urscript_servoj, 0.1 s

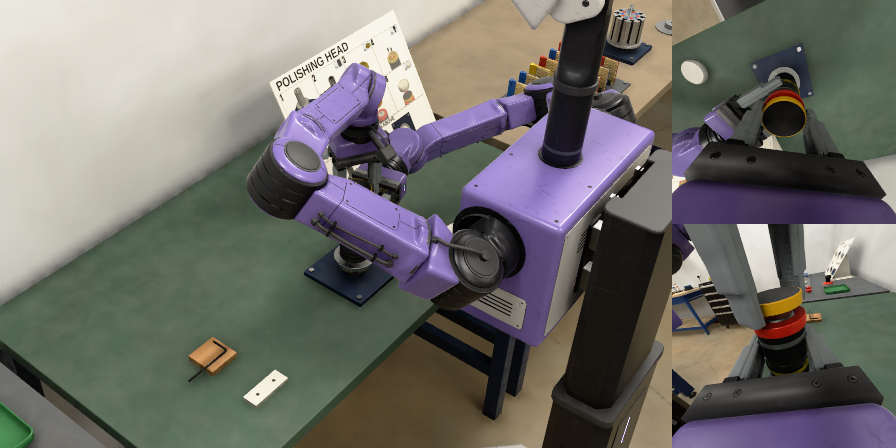R joints 59 45 99 112 143 37 -100, 391 69 146, -15 98 -8, 99 15 0, 55. L joints 127 33 71 117 90 95 -164, 391 68 202, 0 0 -100, 52 86 0, 55. Torso joints 717. Base. Camera -400 1154 1215, 47 -61 -63, -79 -62 1
servoj([1.0310, 0.7846, 1.7250, 1.9596, 2.4951, 0.6520, -1.7413]) # right
rq_move(105) # right
servoj([2.2096, 0.5823, 1.2331, 2.0357, 1.5633, 1.6590, -2.8682]) # left
rq_move(107) # left
set_torso([0.717])
set_base([0.000, 0.000, 0.0000])

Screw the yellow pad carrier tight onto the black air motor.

servoj([1.0319, 0.7831, 1.7203, 1.9553, 2.4906, 0.6548, -1.7426]) # right
rq_move(145) # right
servoj([2.2097, 0.5830, 1.2319, 2.0333, 1.5631, 1.6600, -2.8722]) # left
rq_move(120) # left
set_base([0.000, 0.000, -0.0003])
